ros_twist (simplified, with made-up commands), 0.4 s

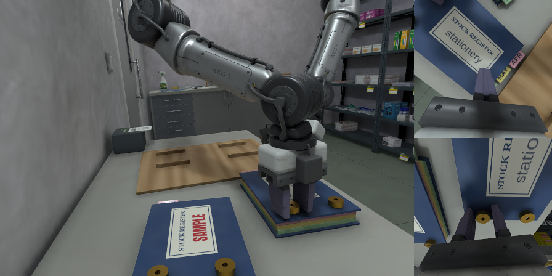R 487 -213 899, 0 0 -100, 26 97 0, 33. L 373 -68 903, 5 -59 -81, -100 -9 0, 0. Base. Camera 725 -538 1119, -80 55 -25, 58 81 -7

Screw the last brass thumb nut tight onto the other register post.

right_twist: {linear: {x: 0.001, y: 0.001, z: -0.001}, angular: {x: -0.01, y: 0.00, z: 1.97}}
right_gripper: {position: 0.033}
left_twist: {linear: {x: 0.000, y: 0.000, z: 0.000}, angular: {x: 0.00, y: 0.00, z: 0.00}}
left_gripper: {position: 0.000}
cmd_vel: {linear: {x: 0.000, y: 0.000}, angular: {z: 0.000}}
